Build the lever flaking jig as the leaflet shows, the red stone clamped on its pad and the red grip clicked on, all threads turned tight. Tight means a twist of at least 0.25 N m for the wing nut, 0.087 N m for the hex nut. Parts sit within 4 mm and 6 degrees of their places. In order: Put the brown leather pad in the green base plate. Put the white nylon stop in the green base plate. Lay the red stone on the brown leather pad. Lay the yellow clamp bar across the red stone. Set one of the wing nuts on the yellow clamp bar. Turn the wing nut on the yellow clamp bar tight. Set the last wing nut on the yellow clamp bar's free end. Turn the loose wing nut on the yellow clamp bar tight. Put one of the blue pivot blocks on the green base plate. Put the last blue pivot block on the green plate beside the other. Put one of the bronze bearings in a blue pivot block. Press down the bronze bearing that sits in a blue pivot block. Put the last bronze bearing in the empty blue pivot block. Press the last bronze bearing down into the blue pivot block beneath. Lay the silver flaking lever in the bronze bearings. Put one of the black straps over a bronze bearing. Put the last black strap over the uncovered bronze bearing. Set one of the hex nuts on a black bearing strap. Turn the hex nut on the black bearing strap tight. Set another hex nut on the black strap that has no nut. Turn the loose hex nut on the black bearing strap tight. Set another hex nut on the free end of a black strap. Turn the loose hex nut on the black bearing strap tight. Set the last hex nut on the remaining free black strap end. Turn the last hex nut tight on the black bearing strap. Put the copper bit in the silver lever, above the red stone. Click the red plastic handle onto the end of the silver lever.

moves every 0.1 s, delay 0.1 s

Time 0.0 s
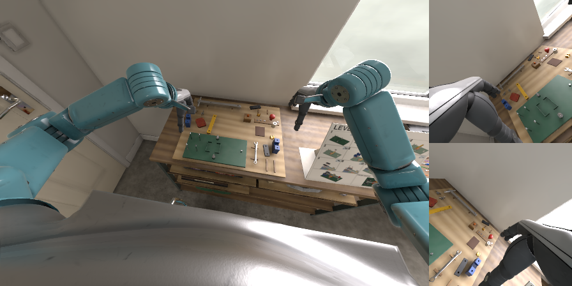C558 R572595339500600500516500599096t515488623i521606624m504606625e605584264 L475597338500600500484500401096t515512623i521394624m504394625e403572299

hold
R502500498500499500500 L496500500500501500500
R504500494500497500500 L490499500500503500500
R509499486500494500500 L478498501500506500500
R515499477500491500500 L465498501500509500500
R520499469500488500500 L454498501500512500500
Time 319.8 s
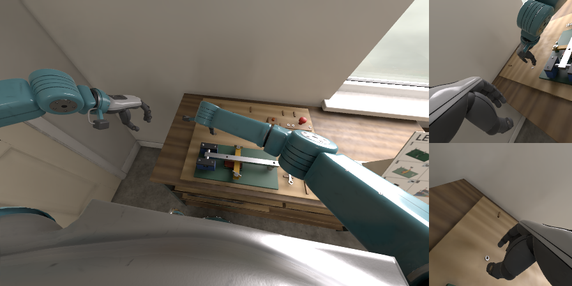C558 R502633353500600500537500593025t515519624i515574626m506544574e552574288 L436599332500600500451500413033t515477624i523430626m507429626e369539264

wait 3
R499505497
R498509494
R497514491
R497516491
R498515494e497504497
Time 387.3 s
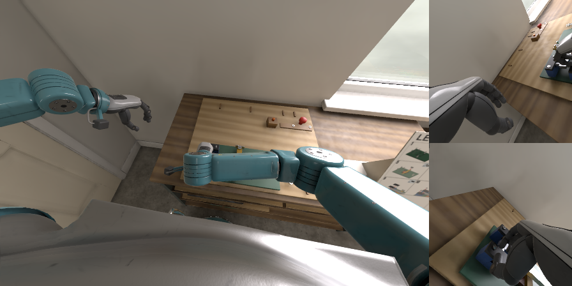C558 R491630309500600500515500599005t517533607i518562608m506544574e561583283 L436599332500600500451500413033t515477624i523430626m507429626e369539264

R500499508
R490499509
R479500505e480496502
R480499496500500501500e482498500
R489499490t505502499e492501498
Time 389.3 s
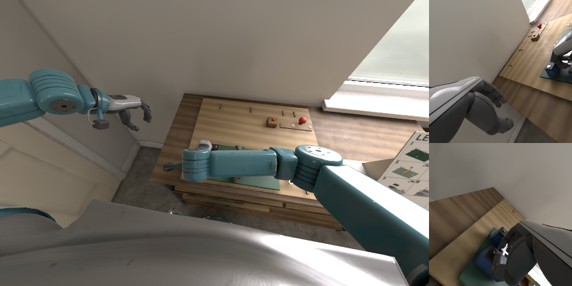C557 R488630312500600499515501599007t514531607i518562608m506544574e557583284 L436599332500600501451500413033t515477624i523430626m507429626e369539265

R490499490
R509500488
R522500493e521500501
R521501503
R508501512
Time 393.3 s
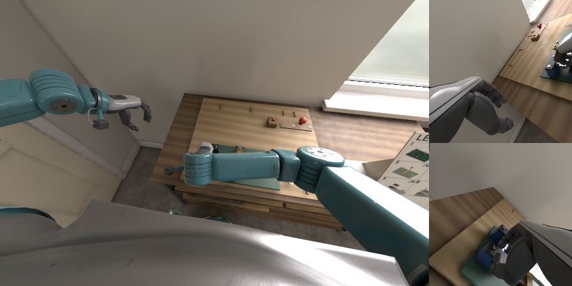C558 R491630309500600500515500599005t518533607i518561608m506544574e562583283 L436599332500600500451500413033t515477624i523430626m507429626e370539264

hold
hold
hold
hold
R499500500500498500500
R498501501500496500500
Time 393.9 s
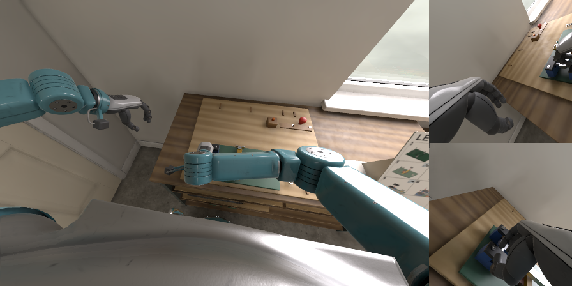C558 R491630309500600500514500599005t517533607i518561608m506544574e561583283 L436599332500600500451500413033t515477624i523430626m507429626e369539264

R497501502500492500500
R495501502500489500500
R495501502500487500500
R495502502500488500500e506493505
R496502501500491500500
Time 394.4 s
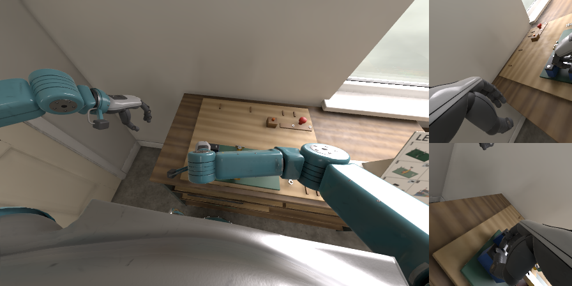C558 R489630310500600500495500600005t517533607i518561608m506544574e564581285 L436599332500600500451500413033t515477624i523430626m507429626e369539264

R497501501500494500500
hold
R500500500500499500500
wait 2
Rt500503500i500497500
Rt500505500i500495500
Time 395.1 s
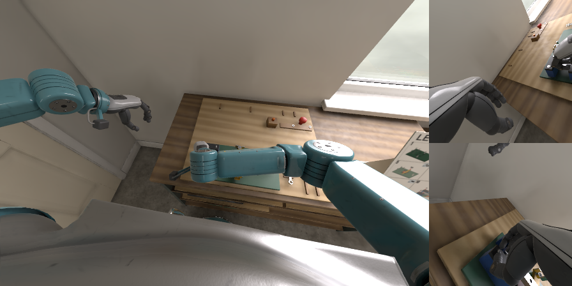C558 R488630310500600500490500599005t517533607i518561608m506544574e565580285 L436599332500600500451500413033t515477624i523430626m507429626e369539264

hold
Rt500498500i501495500
Ri500495500
Rt501502498i501497498
Rm500500499
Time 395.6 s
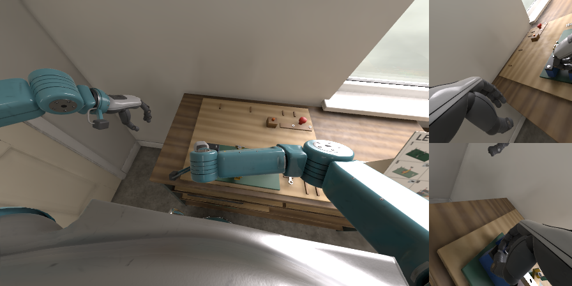C558 R488630311500600500490500599001t517534607i519556608m506544574e565580285 L436599332500600500451500413033t515477624i523430626m507429626e369539264

Rt501505498i501497498m500500498
R500500500500501500500t500503499
hold
R500501500500501500500t500504499i500495498m500500499
R500501500500501500500t500505498m500500499
R500500500500502500500i501494497
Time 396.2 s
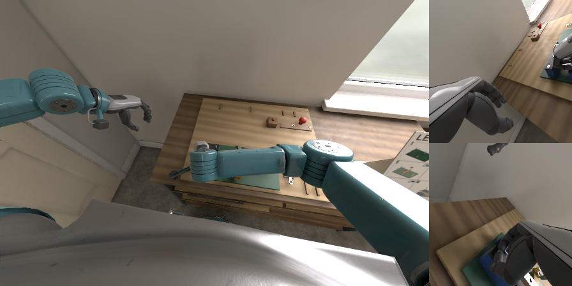C558 R488630311500600500491500600000t518535606i519555608m507544572e564580285 L436599332500600500451500413033t515477624i523430626m507429626e369539264

Rt500506497m500500499
R500501500500501500500t501507497i502493496m500500499
R500501500500501500500
R500501500500501500500t501508496i501492495m500500499
R499501500500501500500
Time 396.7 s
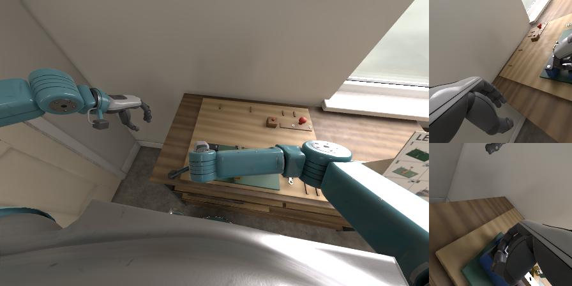C557 R488630311500600500493500600000t518535606i520555608m507544571e564580285 L436599332500600500451500413033t515477624i523430626m507429626e369539264

R499501500500501500500t501509496i501491495m500500499
R500501500500501500500
R500501500500501500500t501511495i502490494m500500499
R500501500500501500500
R500501500500502500500t502512494i502489493
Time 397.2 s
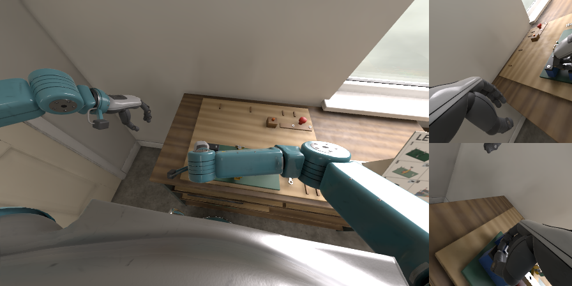C557 R488630311500600500495500600000t518535606i519555608m507544569e563581285 L436599332500600500451500413033t515477624i523430626m507429626e369539264

hold
R500501500500501500500
R500501500500502500500t502513493i503487492m500500499
R500501500500503500500
R500501500500505500500t502515492i503486491
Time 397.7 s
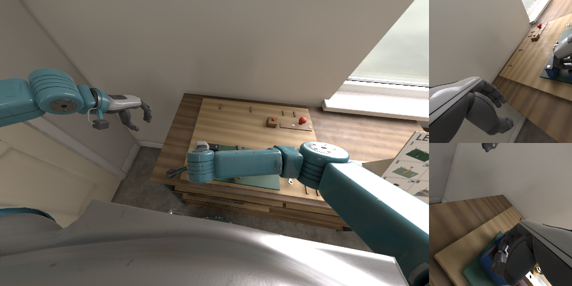C558 R488630311500600500499500600000t517535606i519555608m507544568e562581285 L436599332500600500451500413033t515477624i523430626m507429626e369539264

R500501500500506500500e494507495
R500501499500507500500
R500501499500508499500t503516491i503485490m500500499e492510492
R500501499500509499500
R500501499500510500500t503517490i503484489
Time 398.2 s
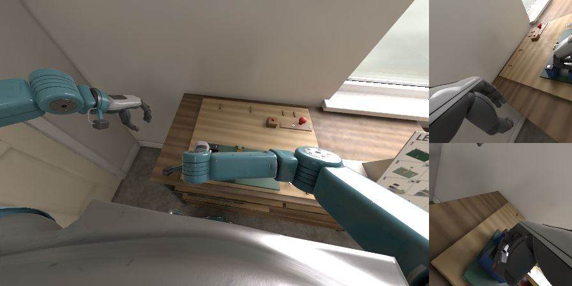C558 R488630310500600500511500599000t516535606i519555608m507544568e558585282 L436599332500600500451500413033t515477624i523430626m507429626e369539264

R500501499500512500500
R500501499500513500500t504518489i503483488m500500499
R500501499500513500500
R500501499500513500500t504519488i503482487e489499500
hold
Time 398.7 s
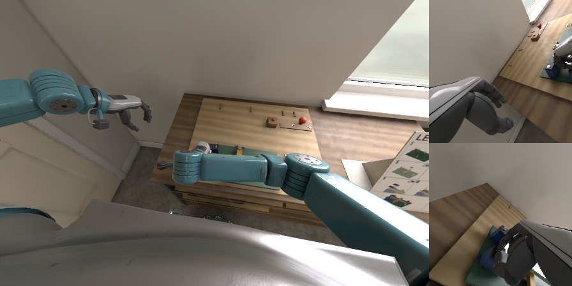C558 R488630310500600500532500595000t516535606i519555608m507544566e553586280 L436599332500600500451500413033t515477624i523430626m507429626e369539264

R500501500500503500500t505520487i504481486
hold
hold
R500501499500505500500t505521486i505480485m500501499
R500501499500510500500
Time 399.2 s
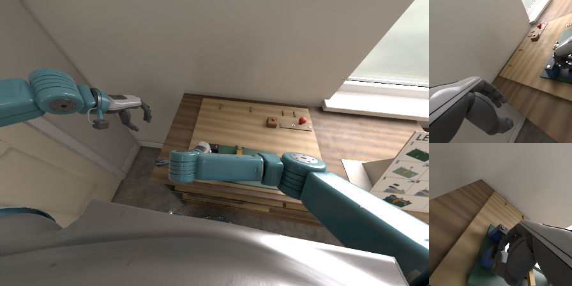C558 R488630310500600500537500593000t516535606i519555608m507544566e551586280 L436599332500600500451500413033t515477624i523430626m507429626e369539264

R500502499499512500500t505522485i505479484
R500502499500512500500
R500502499500511500500t505523484i505479483m500500499e490499499
R500502499500510500500e492488508
R500502499500507500500t505524483i505478482
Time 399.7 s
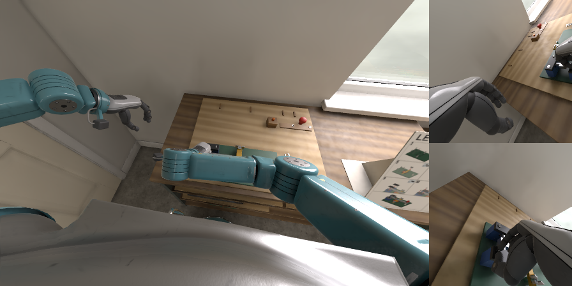C557 R488630310500600500555500584000t516535606i519556608m507545565e547585280 L436599332500600500451500413033t515477624i523430626m507429626e369539264

hold
Rt506525482i505477481m500500499
hold
Ri506476480
Rt507526481
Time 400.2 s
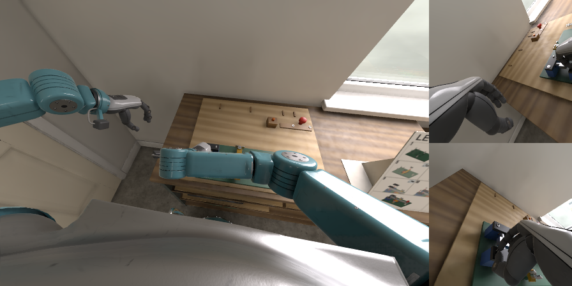C558 R488630310500600500558500581000t516536607i519556608m507545564e546584281 L436599332500600500451500413033t515477624i523430626m507429626e369539264

hold
R500501499499503500500t506527480i506475479e497494504
R500501499499507500500e494486509
R500501499500510499500e491482511
R500501499500512499500e490484509
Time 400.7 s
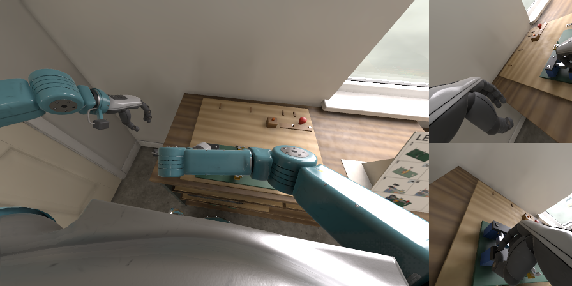C558 R488630310500600500563500578000t516536607i519555609m507545564e545581283 L436599332500600500451500413033t515477624i523430626m507429626e369539264

R500501499499512500500e490487506
R500501499499512500500e491488504
R500501499500509500500t507527479i506475478m500500499
R500501499500505500500
hold
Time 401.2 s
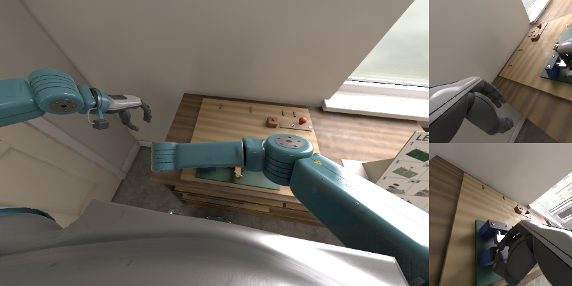C558 R489630310500600499576500565000t516536607i519556609m507545563e540575286 L436599332500600500451500413033t515477624i523430626m507429626e369539264

hold
R500501500500504500500e497495501
R499502500501508501500e494493502
R499502500501510501500
R499502500500510500500e492495500
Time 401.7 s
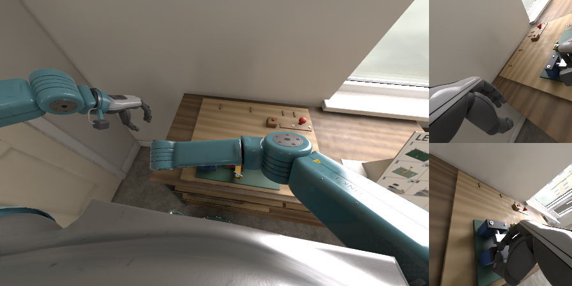C557 R488630310500600500581500559000t516536607i519556609m507545563e539573286 L436599332500600500451500413033t515477624i523430626m507429626e369539264

R499502500499510500500e491493501
R499502500500510500500
hold
hold
hold
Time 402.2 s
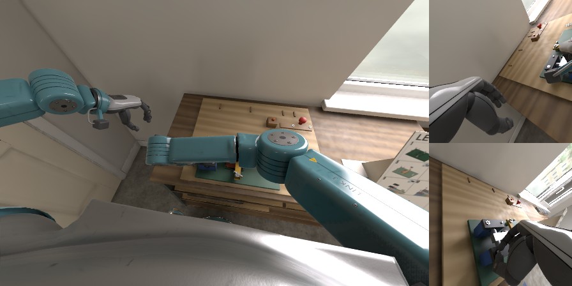C557 R488630310500600500588500548000t515536607i519556609m507545563e536571286 L436599332500600500451500413033t515477624i523430626m507429626e369539264

R500502500499505500500e496495501
R500501500499509500500
R500501500500510500500e494495500
R501502500500507500500t509528478
hold
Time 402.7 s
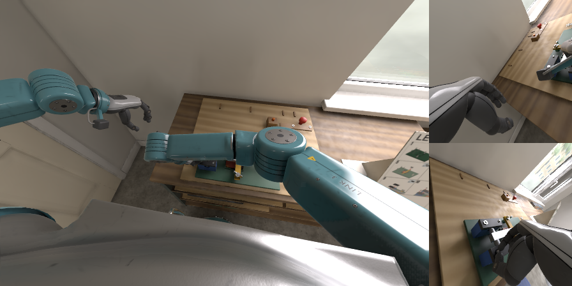C557 R488630309500600500593500538000t515535607i519555609m507545563e534569286 L436599332500600500451500413033t515477624i523430626m507429626e369539264

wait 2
R500501502t504516490i503486491
R501500502t499500500i500499500
Rt500499500i500501500
Rt500498500i500502500
R500500501t501498500i500503500
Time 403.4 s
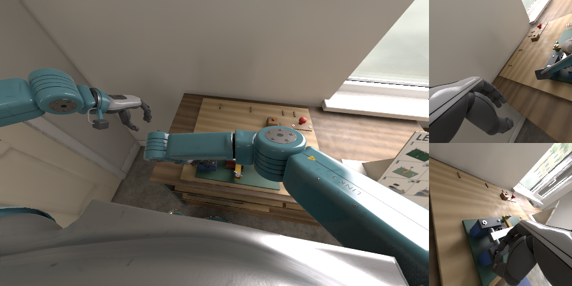C558 R489630309500600500593500536001t515534608i519555608m507545563e534569286 L436599332500600500451500413033t515477624i523430626m507429626e369539264

Rt501497500i500504500
Rt501496500i499505500m500499504
Rt501498499m500498507
Rt501501499m500498507
Rt501502499i500501499m499500506
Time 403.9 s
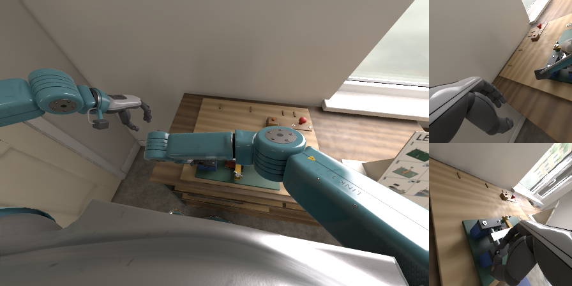C558 R489630309500600500593500536007t516530607i518561608m507543568e534569286 L436599332500600500451500413033t515477624i523430626m507429626e369539264

Rm499501505
R500500500500499500500
R500500500500497500500
R501500500500493500500
R501500500500488500500e510503502
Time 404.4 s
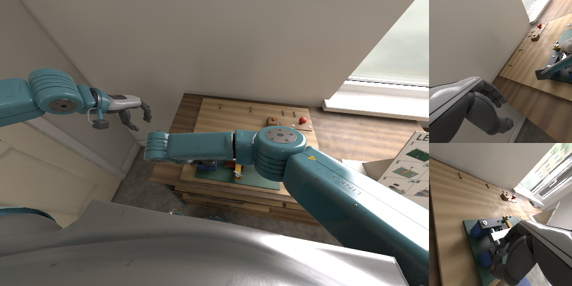C558 R489630309500600500592500538006t517532606i518562608m506543573e534569286 L436599332500600500451500413033t515477624i523430626m507429626e369539264

R501501500500484500500e513508500
R502501500500481500500e515511499
R502500500500480500500e517511499
R501500500500480500500e517512499
R501500500500481500500e517512498
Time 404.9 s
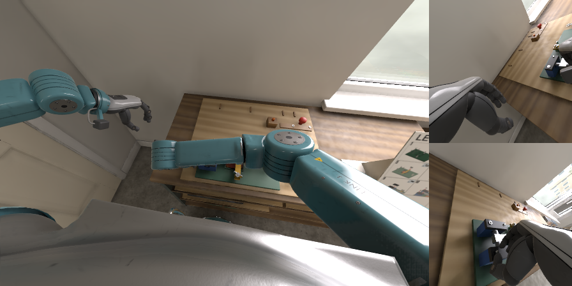C558 R489630309500600500575500566006t517532606i518562608m506543574e543574287 L436599332500600500451500413033t515477624i523430626m507429626e369539264

R502501500500481500500e518513497
R502500500501481500500e519512496
R502501500501480500500e519513495
R501500500500480500500e519512495
R501501499500481500500e519508497
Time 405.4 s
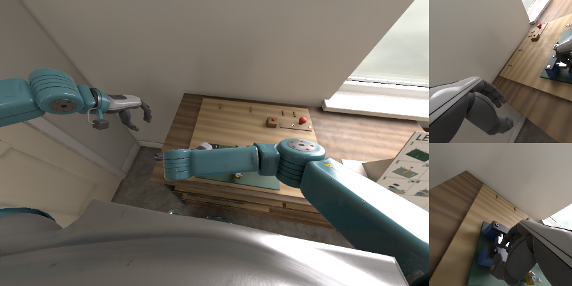C558 R490630310500600500550500587006t517532606i518562608m506543574e550579285 L436599332500600500451500413033t515477624i523430626m507429626e369539264

R501500500500482501500e519507497
R502500500500482500500e518507496
R502500500500485500500e515507495
R501500500500490500500
R500501500500495500500e505504497
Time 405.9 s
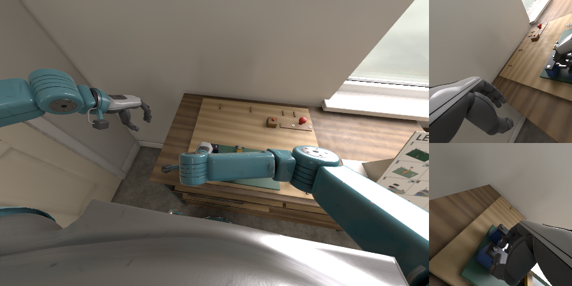C558 R491630309500600500518500598006t517532606i518562608m506543574e560584283 L436599332500600500451500413033t515477624i523430626m507429626e369539264

hold
hold
hold
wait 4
R500500500500498500500
R500500500500495500500
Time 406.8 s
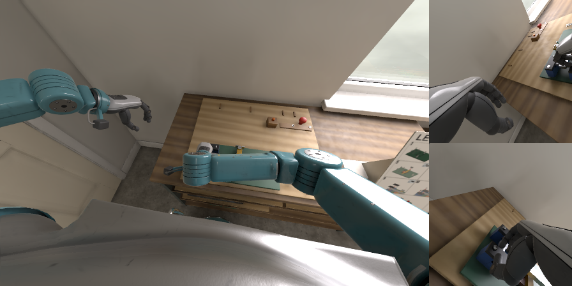C558 R491630309500600500515500599006t517532606i518562608m506543574e561584282 L436599332500600500451500413033t515477624i523430626m507429626e369539264

R499500501500492500500
R498500501500488500500
R498500501500485500500
R498500501500483500500
R498500501500482501500
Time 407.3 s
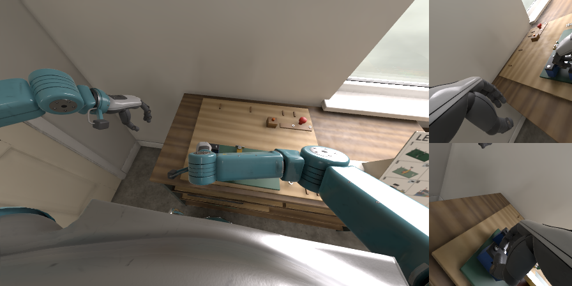C558 R490630310500600500495500600006t517532606i518562608m506543574e566582284 L436599332500600500451500413033t515477624i523430626m507429626e369539264

R498500501500482501500
R498500501500482500500e514489505
R498500501500482500500
R498501501499482500500
R498500501500482500500
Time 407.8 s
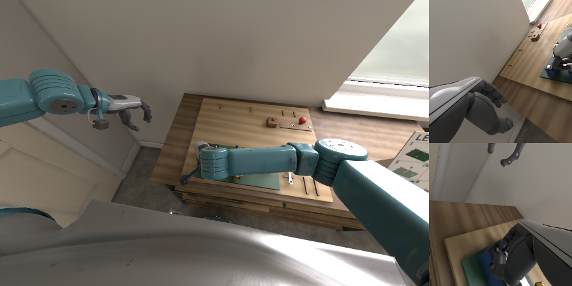C558 R489630310500600501466499594006t517532606i518562608m506543574e572578286 L436599332500600500451500413033t515477624i523430626m507429626e369539264

R499500502500484500500
R498500501500486500500
R499500501500490500500
R499500500500494500500
R500500500499497500500
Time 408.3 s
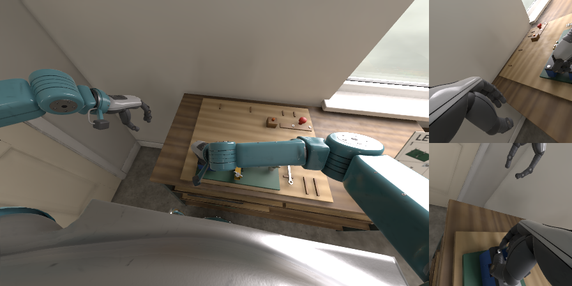C558 R488630311500600501441500581006t517532606i518562608m506543574e576574287 L436599332500600500451500413033t515477624i523430626m507429626e369539264

hold
hold
hold
Rt500505500i500495500
hold
Ri501495500
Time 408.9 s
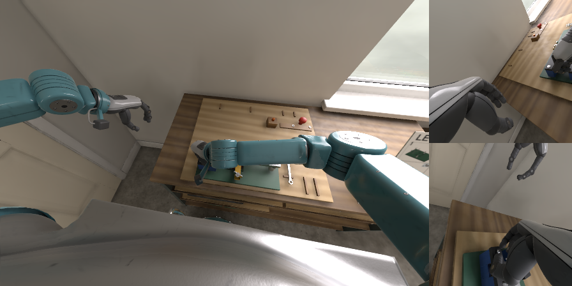C558 R488630311500600500439500580003t517534606i518560608m506543574e576574287 L436599332500600500451500413033t515477624i523430626m507429626e369539264

Rt501500500i501495500
Rt501497500i501495500
Rt501501498i501497498
Rm500500499
R500501499t500504499i500497498
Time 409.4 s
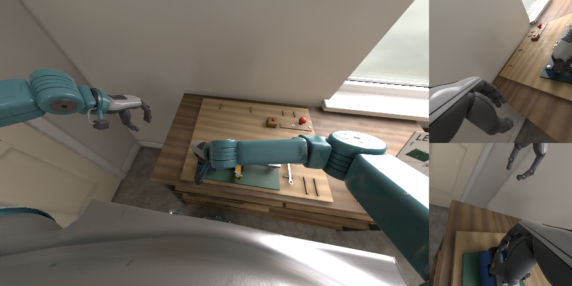C558 R488630311500600500440500580000t518535606i519556608m506543574e576574287 L436599332500600500451500413033t515477624i523430626m507429626e369539264

R500500499500501500500i500496498m500500498
Rt500504499i500495498
R500501500500501500500t501504498i501494497m500500498
R500501500500501501500t501505498i501493497
R500501500500502500500t501506497
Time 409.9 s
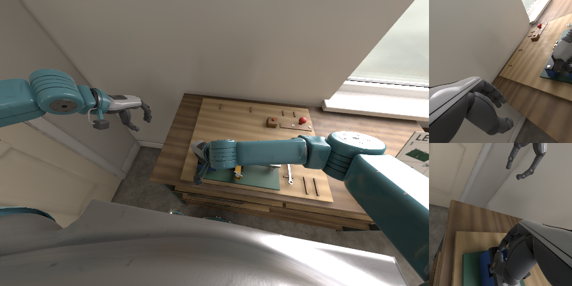C558 R488630311500600500441500581000t518535606i519556608m506544571e576574287 L436599332500600500451500413033t515477624i523430626m507429626e369539264

Rt501507497m500500499
R500501499500501500500i502492496
Rt501508496m500500499
hold
Rt501509495i501491494m500500499
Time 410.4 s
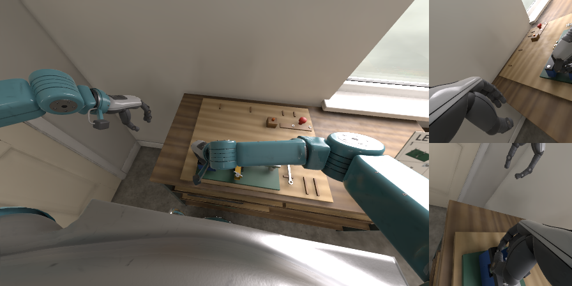C558 R488630311500600500443500582000t518535606i519556608m506544569e576575287 L436599332500600500451500413033t515477624i523430626m507429626e369539264

R499501499500500500500
Rt501510495i501490494e499498502
R500501499500501500500
Rt502511494i502489493m500500499
R500501500500501500500
Rt502512493i502488492
hold
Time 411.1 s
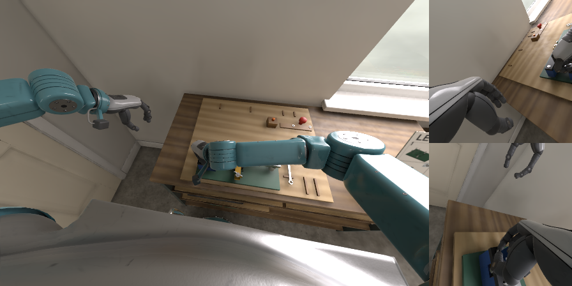C558 R488630311500600500444500583000t518535606i520556608m506544568e575574287 L436599332500600500451500413033t515477624i523430626m507429626e369539264

R499501499t501514493i501487492m500500499
hold
R499501499500500500500t502515492i502486491
R499501499500501500500
Rt502515491i502485490
R500501500500501500500t503516490i503484489
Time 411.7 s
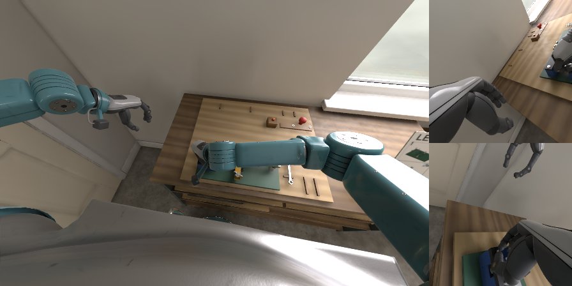C558 R488630311500600500445500583000t517536606i519556608m506544567e575574287 L436599332500600500451500413033t515477624i523430626m507429626e369539264

R500501500500501500500
R500501500500501500500
R500501500500501500500t503518489i503483488m500501499
R500501500500501500500
R500501500500502500500
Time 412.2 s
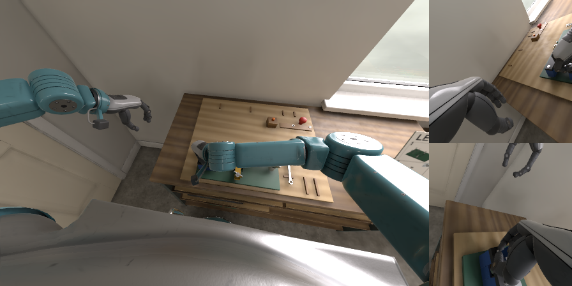C558 R488630311499600500446500584000t517536606i519556608m506544567e575575287 L436599332500600500451500413033t515477624i523430626m507429626e369539264

Rt503519488i503482487m500500499
hold
R500501500500502500500t504520487i504481486
R500501500500504500500
R500501500500506500500t504521486i504480485m500500499
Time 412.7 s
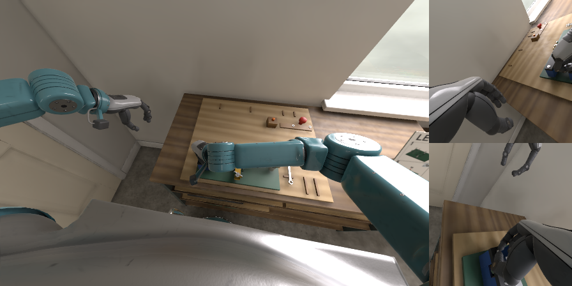C558 R488630311499600500449500586000t517536606i519556608m506544566e575575287 L436599332500600500451500413033t515477624i523430626m507429626e369539264

R500501500500508500500
R500501500500508500500t505522485i505479485
R500501500500506499500
R500501500500504499500t505523484i505478483
R501501500500504500500
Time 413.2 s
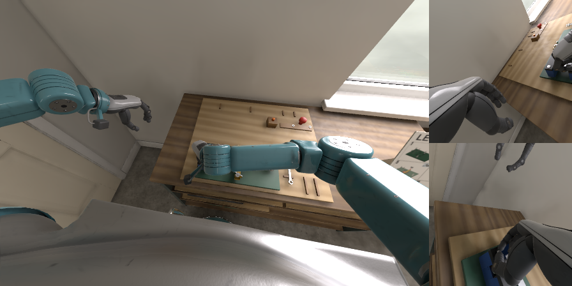C558 R488630311500600500459500591000t516536607i519555608m506544565e572577286 L436599332500600500451500413033t515477624i523430626m507429626e369539264

R501501500500504500500t506524482i505478482m500500499
R501501500500504500500
R501501500500504500500i505477481
R500500500500499500500t506525481
Ri505476480
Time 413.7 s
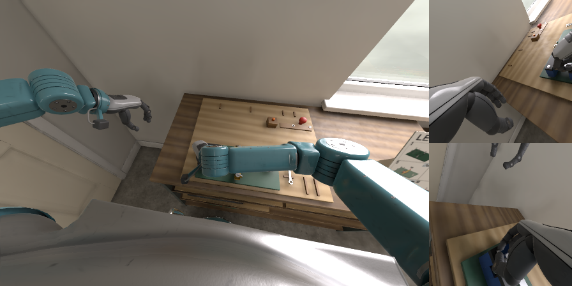C558 R488630311500600500464500593000t516536607i519556609m506544564e571578286 L436599332500600500451500413033t515477624i523430626m507429626e369539264

Rt507526480i506476480m500501499
hold
Rt507526479i506475479
R500501500500502500500
R500502500500505500500
R501502499500507500500
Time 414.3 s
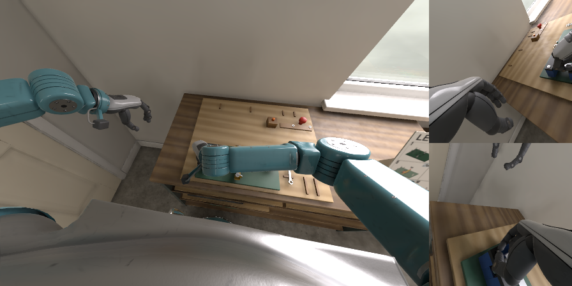C558 R488630311500600500465500594000t516536607i519555609m506545563e571578286 L436599332500600500451500413033t515477624i523430626m507429626e369539264

R501502499500508499500
R500502499500506499500
hold
hold
R500502499500501500500
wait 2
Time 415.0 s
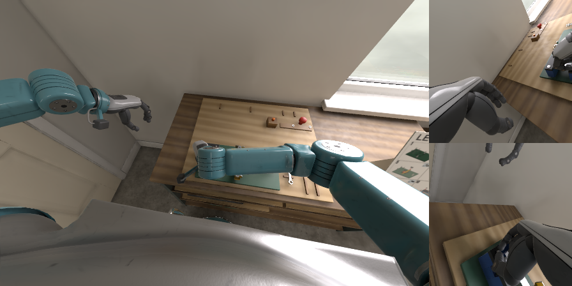C558 R488630311500600500472500596000t516536607i519556609m506545563e569580285 L436599332500600500451500413033t515477624i523430626m507429626e369539264

Rt504515491i503486491
R500501500t500499500i500499500
Ri500501500
Rt500498500i500502500
Rt500497500i500503500
Rt500497500i499503500
